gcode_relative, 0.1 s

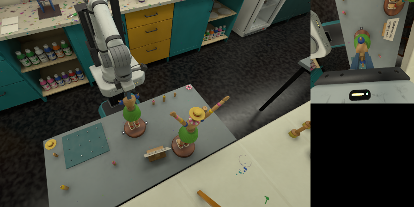R 464 -40 1072, 0 0 -100, 100 -7 0, 16. Base. Camera 924 -171 1662, -49 30 -82, 51 86 1

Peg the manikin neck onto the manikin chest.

G91 G1 X0.3 Y0.1 Z-3.9 A0.0 B0.0 C0.0 S0.0
